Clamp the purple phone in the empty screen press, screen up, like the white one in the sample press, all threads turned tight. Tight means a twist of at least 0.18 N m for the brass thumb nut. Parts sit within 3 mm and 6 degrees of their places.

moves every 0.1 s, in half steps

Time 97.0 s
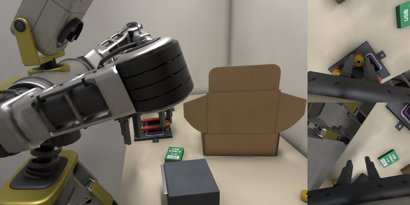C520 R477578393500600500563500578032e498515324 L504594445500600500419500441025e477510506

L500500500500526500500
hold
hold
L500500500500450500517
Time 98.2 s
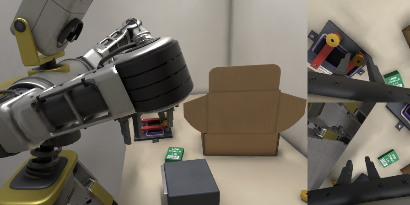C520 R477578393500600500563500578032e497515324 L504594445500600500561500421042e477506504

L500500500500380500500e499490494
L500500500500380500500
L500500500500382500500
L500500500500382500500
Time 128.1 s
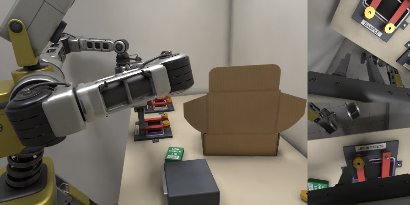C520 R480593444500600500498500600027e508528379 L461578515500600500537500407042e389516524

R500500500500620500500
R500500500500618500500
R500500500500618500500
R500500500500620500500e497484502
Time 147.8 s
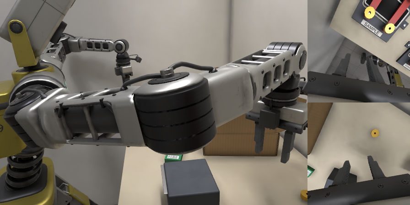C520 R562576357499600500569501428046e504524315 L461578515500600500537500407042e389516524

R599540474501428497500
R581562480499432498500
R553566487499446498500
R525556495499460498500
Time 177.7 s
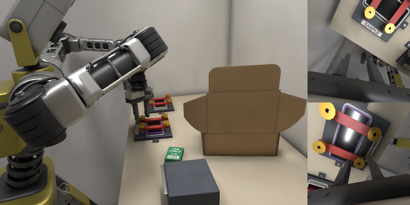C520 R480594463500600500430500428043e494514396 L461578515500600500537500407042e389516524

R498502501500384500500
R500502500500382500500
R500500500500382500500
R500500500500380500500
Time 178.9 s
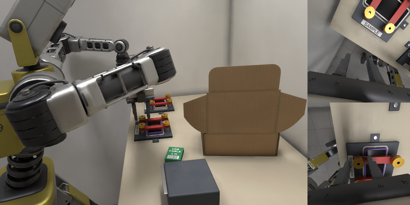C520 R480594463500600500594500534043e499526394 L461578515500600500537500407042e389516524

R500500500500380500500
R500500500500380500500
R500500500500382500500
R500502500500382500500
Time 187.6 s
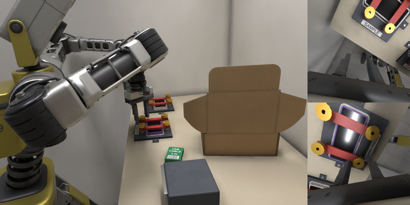C520 R479593463500600500420500439042e494514396 L461578515500600500537500407042e389516524

R496448486500494500504
R490436464500488500500
R484434442500482500500
R481438425500480500500
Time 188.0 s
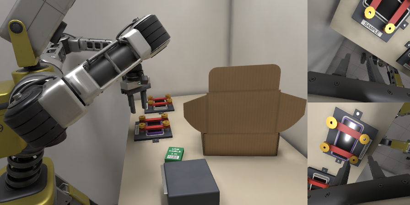C520 R477580455501600500426501433046e496506388 L461578515500600500537500407042e389516524

R478446420498480501500
R479456422498482501500
R482466434498486501500
R487476450498490501500
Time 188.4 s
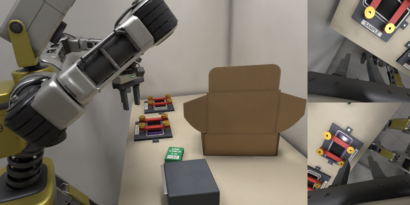C520 R473570439500600500435500424046e499498374 L461578515500600500537500407042e389516524

R492486470498494501500
hold
R499498498
hold
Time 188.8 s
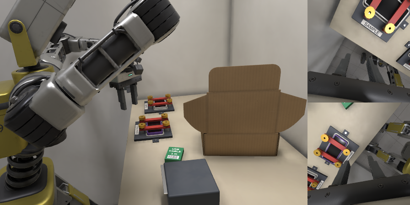C520 R472568435500600500437500422046e499497370 L461578515500600500537500407042e389516524

hold
hold
hold
hold
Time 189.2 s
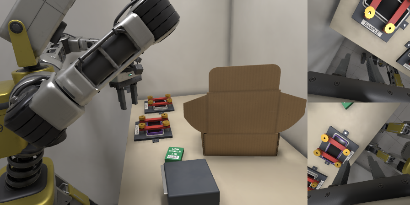C520 R472568435500600500437500422046e499497370 L461578515500600500537500407042e389516524

hold
hold
hold
hold
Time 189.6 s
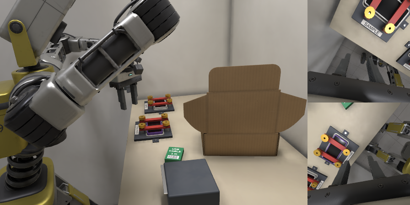C520 R472568435500600500437500422046e499497370 L461578515500600500537500407042e389516524

done
